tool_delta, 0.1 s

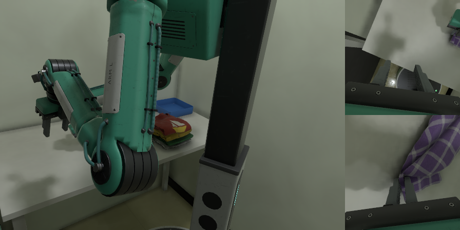R -328 577 981, 25 95 20, 74 -32 59, 11. L -341 371 692, -25 95 19, 60 0 80, 50. Base. Camera 603, 3 38 92, 100 -9 0

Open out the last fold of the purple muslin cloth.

R500498500500500500495 L500500500
